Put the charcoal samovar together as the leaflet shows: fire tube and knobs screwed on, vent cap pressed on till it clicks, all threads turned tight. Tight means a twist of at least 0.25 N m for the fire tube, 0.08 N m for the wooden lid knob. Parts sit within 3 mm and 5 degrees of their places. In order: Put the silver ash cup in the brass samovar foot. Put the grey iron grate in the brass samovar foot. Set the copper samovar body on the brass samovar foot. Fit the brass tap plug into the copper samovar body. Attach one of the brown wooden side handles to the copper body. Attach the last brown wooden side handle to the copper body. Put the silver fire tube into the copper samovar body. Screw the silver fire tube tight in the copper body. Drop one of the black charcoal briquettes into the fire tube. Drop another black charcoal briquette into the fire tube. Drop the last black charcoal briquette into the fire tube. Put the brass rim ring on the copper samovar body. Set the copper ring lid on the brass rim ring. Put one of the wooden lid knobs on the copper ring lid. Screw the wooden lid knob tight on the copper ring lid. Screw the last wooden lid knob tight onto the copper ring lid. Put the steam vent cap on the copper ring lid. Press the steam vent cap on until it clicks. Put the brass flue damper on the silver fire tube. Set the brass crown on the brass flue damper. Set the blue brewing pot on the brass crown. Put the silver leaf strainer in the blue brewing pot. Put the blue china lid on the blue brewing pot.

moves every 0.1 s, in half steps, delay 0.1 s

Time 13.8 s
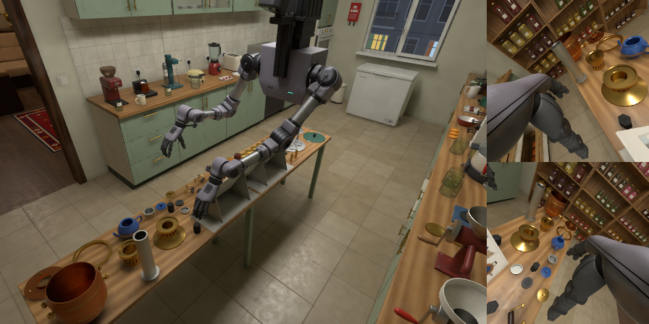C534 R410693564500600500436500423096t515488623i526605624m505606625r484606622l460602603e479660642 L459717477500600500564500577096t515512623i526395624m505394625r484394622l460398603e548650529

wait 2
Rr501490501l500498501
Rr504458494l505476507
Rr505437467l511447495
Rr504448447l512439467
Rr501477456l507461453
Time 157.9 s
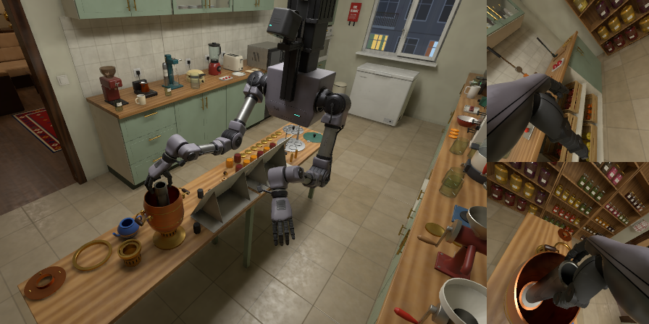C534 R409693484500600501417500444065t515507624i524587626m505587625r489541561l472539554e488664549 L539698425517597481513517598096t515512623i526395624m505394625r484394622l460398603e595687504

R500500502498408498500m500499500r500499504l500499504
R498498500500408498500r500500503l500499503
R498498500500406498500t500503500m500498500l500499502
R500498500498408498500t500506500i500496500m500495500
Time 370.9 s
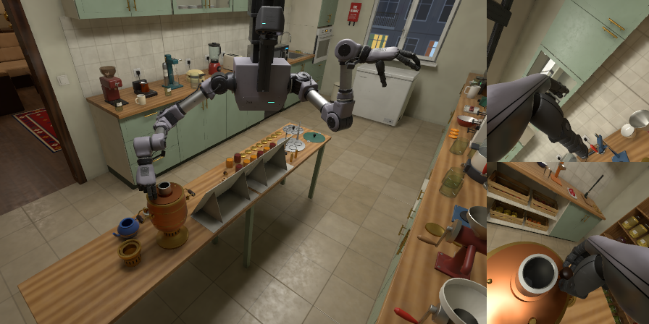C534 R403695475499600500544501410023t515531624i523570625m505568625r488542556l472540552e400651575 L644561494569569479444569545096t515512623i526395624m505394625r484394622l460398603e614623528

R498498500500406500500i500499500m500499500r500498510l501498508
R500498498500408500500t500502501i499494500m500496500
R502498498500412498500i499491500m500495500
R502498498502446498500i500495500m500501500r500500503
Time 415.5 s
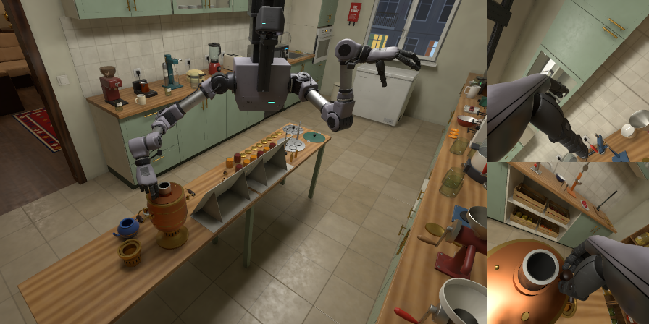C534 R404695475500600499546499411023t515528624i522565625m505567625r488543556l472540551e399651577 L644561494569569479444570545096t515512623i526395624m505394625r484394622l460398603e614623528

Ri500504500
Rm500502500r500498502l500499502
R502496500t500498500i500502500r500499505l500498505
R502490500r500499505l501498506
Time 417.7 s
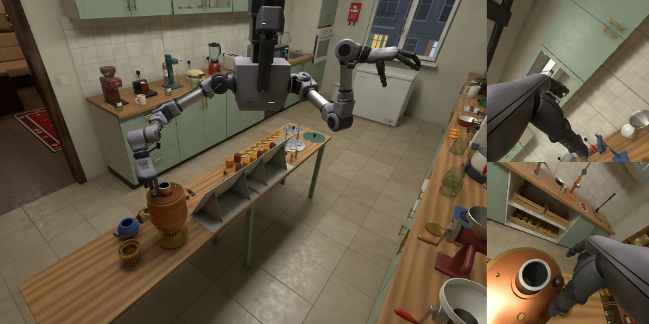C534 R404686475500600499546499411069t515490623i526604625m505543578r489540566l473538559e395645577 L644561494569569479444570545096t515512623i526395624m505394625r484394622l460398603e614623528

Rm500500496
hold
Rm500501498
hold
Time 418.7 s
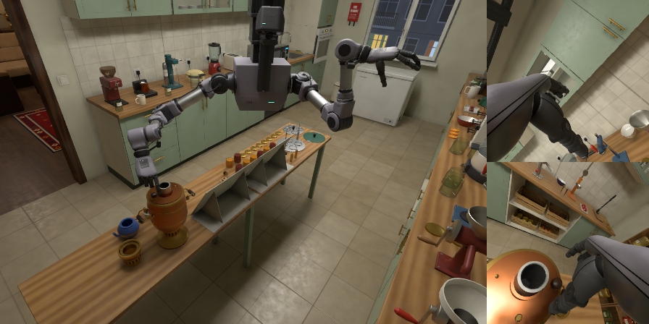C534 R405684474498600499548500412060t515496624i525598626m505544574r489540566l473538559e396644576 L644561494569569479444570545096t515512623i526395624m505394625r484394622l460398603e614623528

R544480479500500500500t500510500i499490500
R546488478500502498500t500509500i499490500
R540496482501502496500t500510500i499489500
R528500489t500511500i499489500
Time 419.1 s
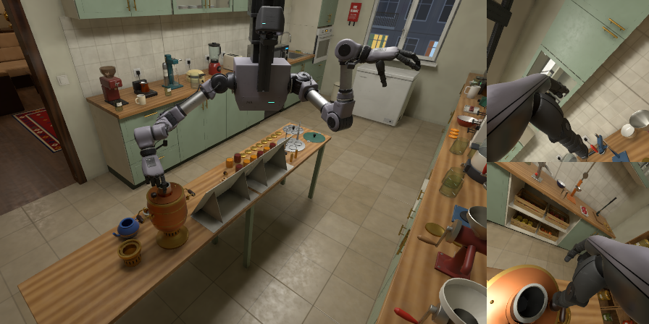C534 R415680470499600499547499412038t515511625i524583626m505544574r489540566l473538559e403653569 L644561494569569479444570545096t515512623i526395624m505394625r484394622l460398603e614623528

R513502494500502498500t500501500i500498500
Rt500505499i500494499m500500498r500500499l500500499
Rt500498500i500498500m500499500r500500501l500500501
Rt500502500i500496500m500499500r500500501l500500501
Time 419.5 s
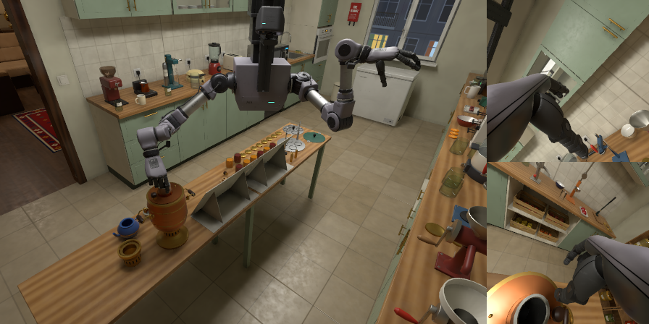C534 R417680469500600499546499411028t516517624i523576625m505544573r489540566l473538559e405655568 L644561494569569479444570545096t515512623i526395624m505394625r484394622l460398603e614623528

Rt500501500i500498500m500500501r500500501l500500501
Rt500508499i499492499m500500498r500500498l500500499 B500500499
Rt500502500i500499500m500501500r500500499l500499500 B500501495
Rt500505500i500496500l500500499 B501504486
Rt499498500i500504500m500500501r500500501l500500501 B502507476
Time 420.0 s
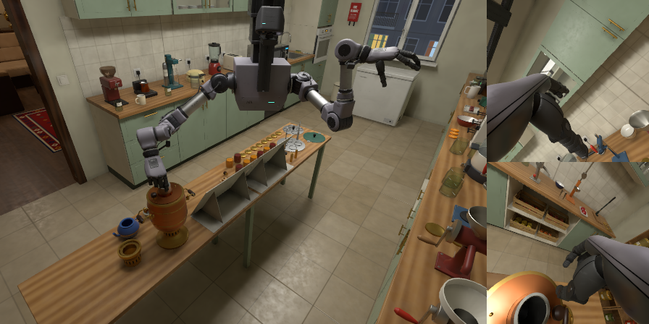C534 R416680470500600499546499411023t515520624i523572625m505544573r489540565l473537559e405655570 L643561492569569478445569546096t515512623i526395624m505394625r484394622l460398603e613623526

Ri500503500 B503509467
B503511459
Rt500499500 B504513451
B505515443
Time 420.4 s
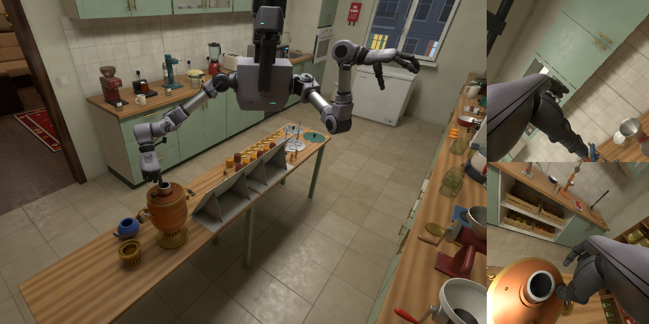C534 R406680482500600499536499407025t515519624i523574625m505543574r489540566l473538560e405655584 L634561479566569471450569552096t515512623i526395624m505394625r484394622l460398603e606623515

B506517438
B506518431
B506519426
B507520423
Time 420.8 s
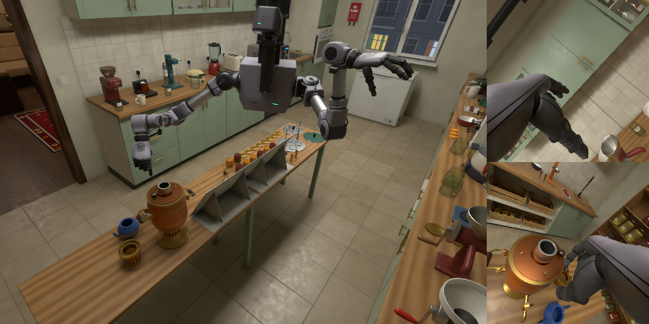C534 R390680506500600499516499401026t515519624i523575625m505543574r489540566l473538560e410655607 L613561458559569458461569561096t515512623i526395624m505394625r484394622l460398603e593623498

R500500500502500500500 B507521422
B507521421
B507521421
B508521420
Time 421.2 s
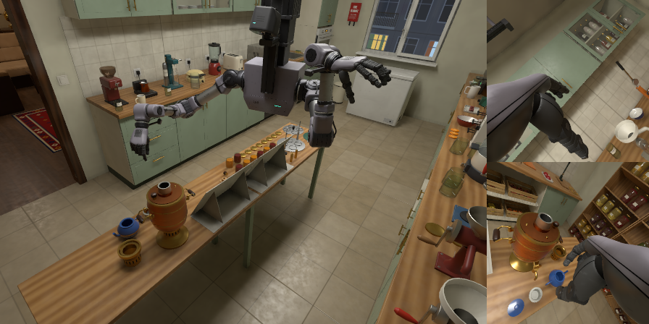C534 R378680538500600499492499400026t515519624i523575625m505543574r489540566l473538560e422655631 L583561439548569446477569568096t515512623i526395624m505394625r484394622l460398603e573623482

B507521422
B507520425
B506519428
B506517435
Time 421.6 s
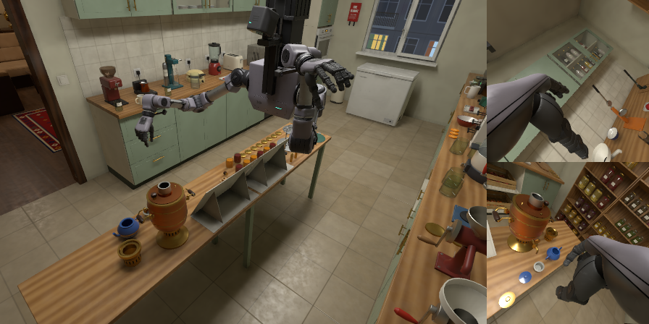C534 R374680572500600499469499405026t515519624i523575625m505543574r489540566l473538560e438655652 L550561427533569436494569572096t515512623i526395624m505394625r484394622l460398603e551623472

B505515442
B504514448
B504512456
B503509464
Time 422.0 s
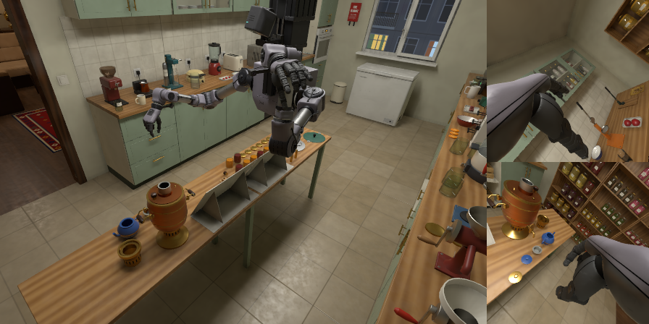C534 R376680597500600499453499412026t515519624i523575625m505543574r489540566l473538560e452655663 L525561424522569431506569572096t515512623i526395624m505394625r484394622l460398603e534623468

B502507473
B501505483
B501502491
hold
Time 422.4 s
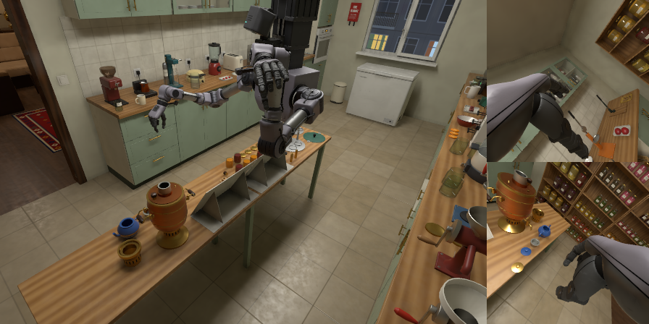C534 R379680607500600500447499415026t515519624i523575625m505543574r489540566l473538560e458655667 L514561423517569430511570571096t515512623i526395624m505394625r484394622l460398603e528623467

hold
hold
hold
hold
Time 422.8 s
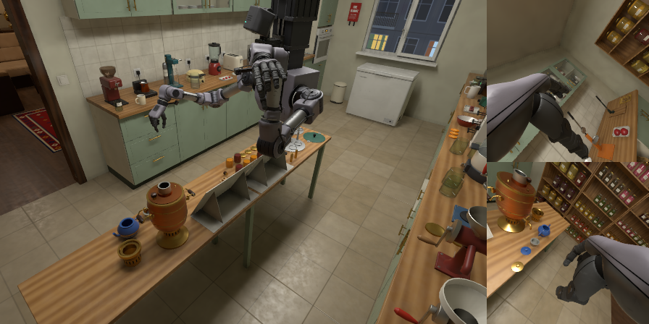C534 R378680607500600500447500415026t515519624i523575625m505543574r489540566l473538560e458655667 L514561423517569430511570571096t515512623i526395624m505394625r484394622l460398603e528623467

R508508501498502498500
R522518504499502496500
R539534509497504493500
R553548513495506491500
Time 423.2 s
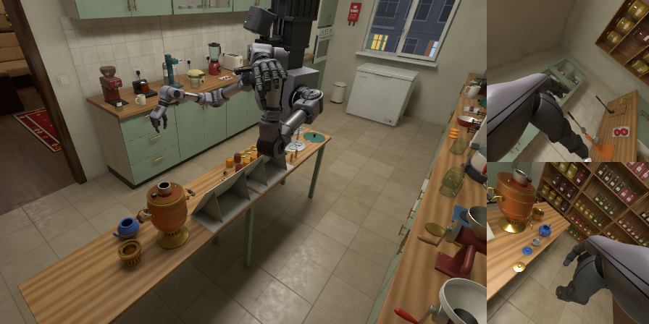C534 R382683608502600499446500416026t515519624i523575625m505543574r489540566l473538560e461654672 L513561423516569430511569571096t515512623i526395624m505394625r484394622l460398603e528623467

R566562516494508487500
R572568517492510486500
R576570517490510486500
R578570518493510485500
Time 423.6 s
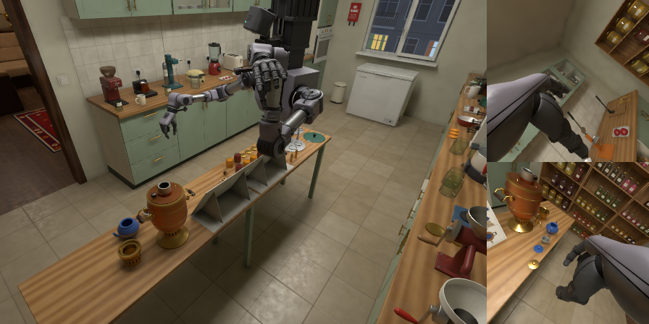C534 R397696611511599494440502420026t515519624i523575625m505543574r489540566l473538560e470646687 L513561423516569430511569571096t515512623i526395624m505394625r484394622l460398603e528623467

R578570518493510485500
R576568517492510486500
R578572520493510485500
R576570517493510485500
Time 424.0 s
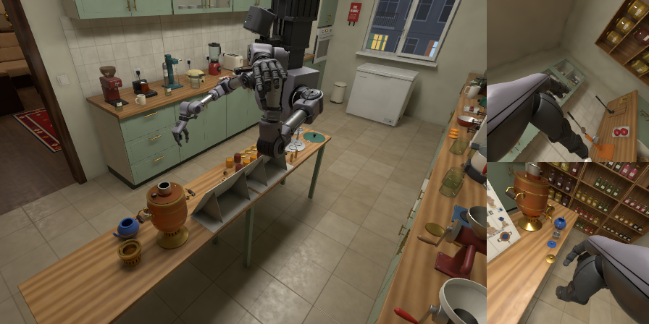C534 R414712615521597488435504424026t515519624i523575625m505543574r489540566l473538560e477640695 L513561424516569430511569571096t515512623i526395624m505394625r484394622l460398603e528623467

R577570515493510485500
R578570518493510485500
R576570517492510486500
R578572520492510486500
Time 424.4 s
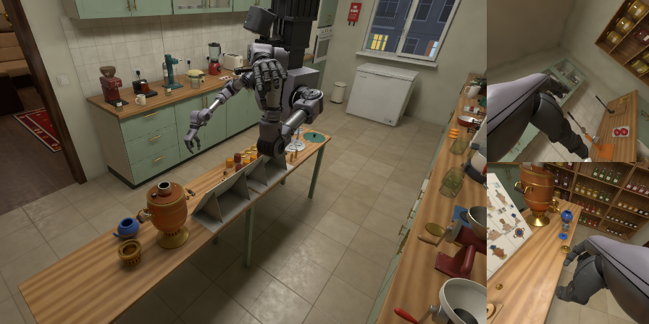C534 R429725618529594481430507429026t515519624i523575625m505543574r489540566l473538560e485645696 L514561423516569430511569571096t515512623i526395624m505394625r484394622l460398603e528623467

R578570518495510485500
R576572517495510485500
R576570517492510486500
R576570517492510486500
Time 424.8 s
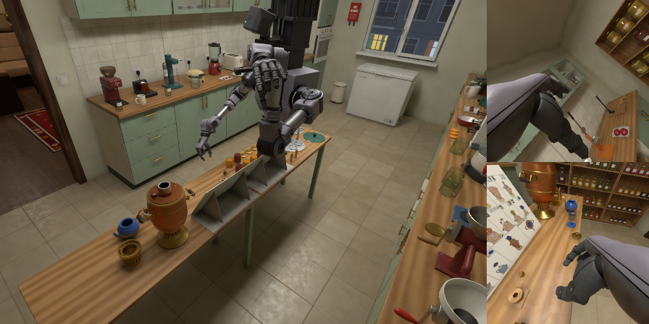C534 R449743622538588472425512435026t515519624i523575625m505543574r489540566l473538560e504656695 L513561423516569430511570571096t515512623i526395624m505394625r484394622l460398603e528623467

R576570519495508485500
R574568517495508485500
R568562516494508487500
R560556515494508489500
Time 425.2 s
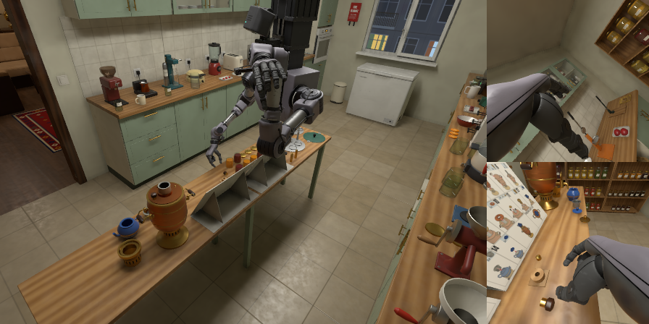C534 R466758626545582465422517439026t515519624i523575625m505543574r489540566l473538560e516662690 L513561423516569430511570571096t515512623i526395624m505394625r484394622l460398603e528623467

R543540509495506491500
R525524506
R511510504500502498500
hold
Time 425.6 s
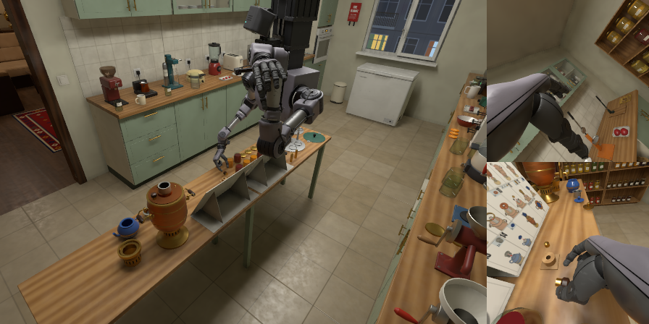C534 R474765627548579461421519442026t515519624i523575625m505543574r489540566l473538560e519665688 L514561423516569430511570571096t515512623i526395624m505394625r484394622l460398603e528623467

R500500500
hold
hold
hold
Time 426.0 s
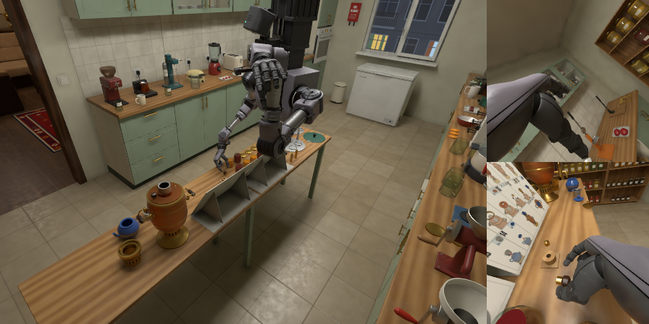C534 R474765628548578461421520442026t515519624i523575625m505543574r489540566l473538560e519665688 L513561423516569430511570571096t515512623i526395624m505394625r484394622l460398603e528623467

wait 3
R500504500
R500510500
R500520500
R500526500
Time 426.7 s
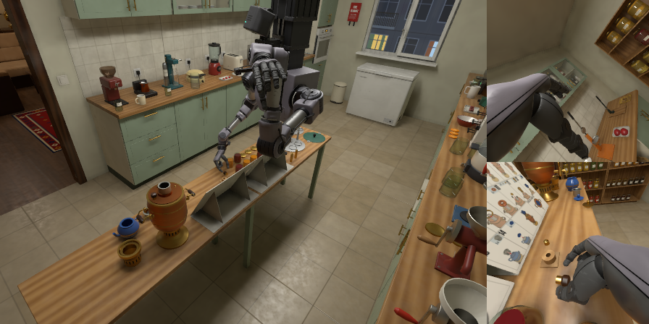C534 R474768628548578461421520442026t515519624i523575625m505543574r489540566l473538560e519667686 L513561423516569430511570571096t515512623i526395624m505394625r484394622l460398603e528623467

R500528500
R500528500
R500522500
R500514500t500502500i500499500
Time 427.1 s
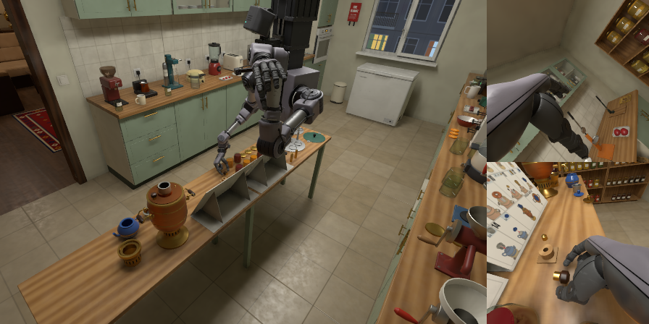C534 R474773628548578461421520442026t515519624i523575625m505543574r489540566l473538560e519670683 L513561423516569430511570571096t515512623i526395624m505394625r484394622l460398603e528623467

R500508500500498500500t500505500i499496500
R500502500
Rt500504500i499496500
Rt500503500i499496500
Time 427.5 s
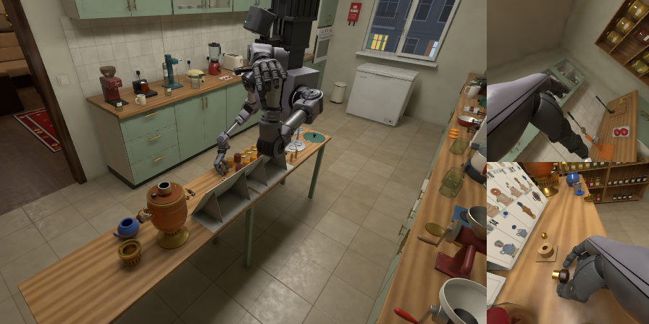C534 R474774627549578461421520441019t515523624i523571625m505543574r489540566l473538560e518671681 L513561423516569430511570571096t515512623i526395624m505394625r484394622l460398603e528623467

Rt500503500i499496500
Rt500503500i500496500
Rt500504500i500496500
R500500500500502500500i500496500
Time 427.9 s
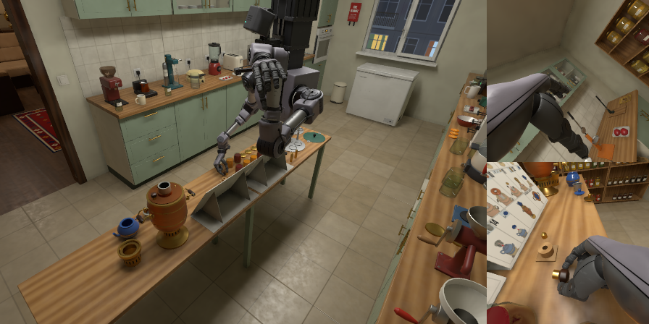C534 R474774628549578461421520441013t515527624i522566625m505543574r489540566l473538560e518671681 L513561423516569430511570571096t515512623i526395624m505394625r484394622l460398603e528623467

Rt500504500i500496500
Rt500501500i500498500l500500499
Rt501506498i500495498m500500499r500500499l500500498
Rt501510497i499491497m500500497r500500497l500500497
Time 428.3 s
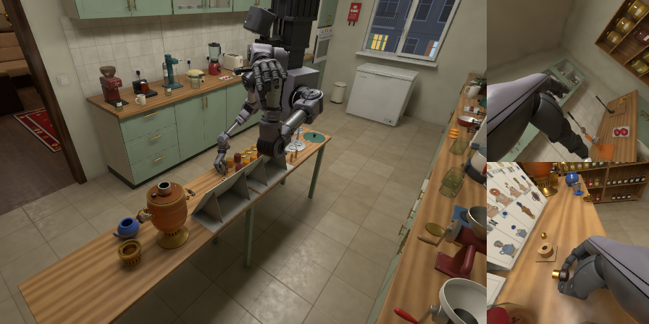C534 R474774628548578461421520442011t515528624i522564626m505543574r489540566l473538559e519671681 L513561423516569430511570571096t515512623i526395624m505394625r484394622l460398603e528623467

Rt501511497i499490497
R500492500i499490497m500500497r500500497l500500497
R500484500t502510498i499489497m500500497r500500497
R496472497502500502500m500500497l500500498
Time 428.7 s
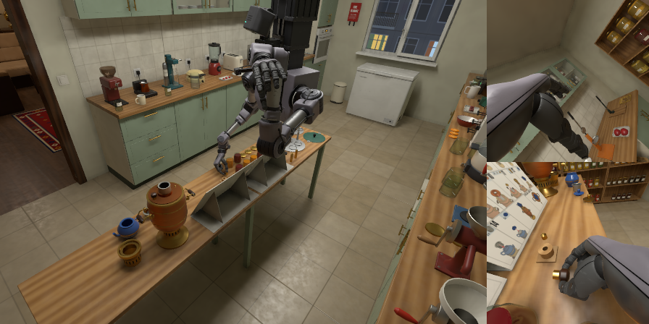C534 R474773628548578461421520442010t514529624i522563625m505544570r489540562l473538556e519670682 L513561423516569430511570571096t515512623i526395624m505394625r484394622l460398603e528623467

R491464492505500505500i499490497m500500497r500500497l500500498
R485464483508500510500
R477466472513500517500t503511497m500500497r500501497l500501498
R468474460518500523500
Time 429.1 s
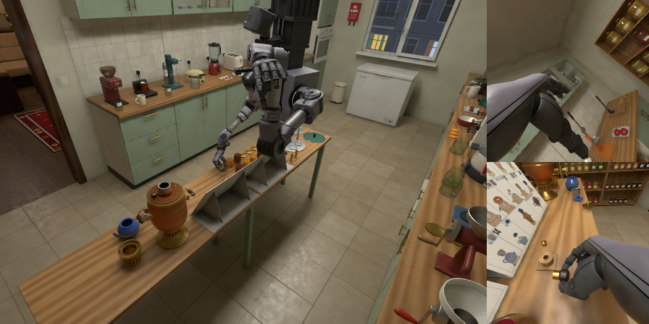C534 R471765624542584466420518443010t514529624i522563625m505544567r489540559l473538554e523668685 L513561424516569430511569571096t515512623i526395624m505394625r484394622l460398603e528623467

R461480453522500528500m500500497r500501498l500501498
R458484450522500528500
R456484450523500530500m500501498r500501498l500501499
R458484450525502531500
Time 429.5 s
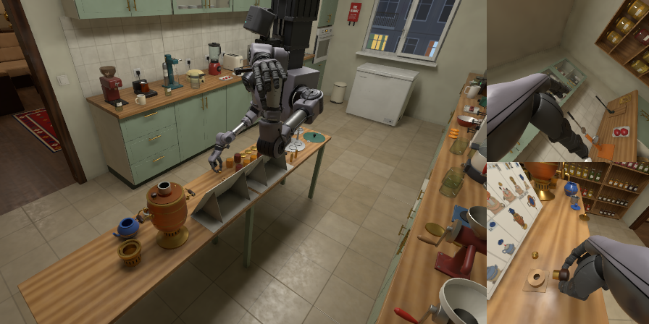C534 R461761615523595481417509445010t514529624i522563625m505544564r488542557l473539552e532675673 L513561423516569430511570571096t515512623i526395624m505394625r484394622l460398603e528623467

R458486450525502531500
R458488450523500528500
R458488452525500529500
R460492452525498531500
